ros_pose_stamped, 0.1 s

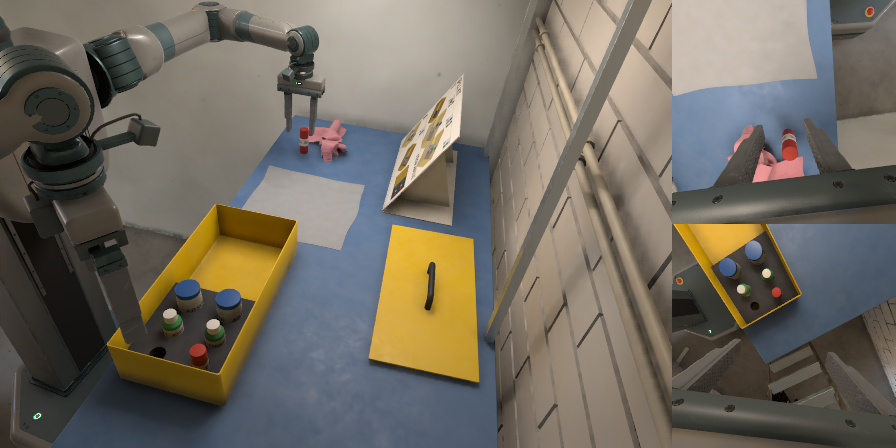R 503 -295 325, 0 0 -100, 84 -54 0, 128. L 394 584 110, 0 -1 -100, -100 -9 0, 60. Base. Camera 861 -576 765, -21 75 -63, 94 32 6
right_pose: {position: {x: 0.5028, y: -0.2951, z: 0.3246}, orientation: {x: 0.877, y: 0.480, z: 0.002, w: 0.000}}
right_gripper: {position: 0.1280}
left_pose: {position: {x: 0.3945, y: 0.5838, z: 0.1099}, orientation: {x: 0.737, y: -0.676, z: 0.002, w: 0.004}}
left_gripper: {position: 0.0599}
base: {forward: 0.0000, left: 0.0000, turn_left: 0.000}

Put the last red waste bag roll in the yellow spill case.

right_pose: {position: {x: 0.5028, y: -0.2952, z: 0.3245}, orientation: {x: 0.877, y: 0.480, z: 0.002, w: 0.000}}
left_pose: {position: {x: 0.3870, y: 0.6351, z: 0.1075}, orientation: {x: 0.737, y: -0.676, z: -0.001, w: 0.000}}
base: {forward: 0.0000, left: 0.0001, turn_left: 0.000}
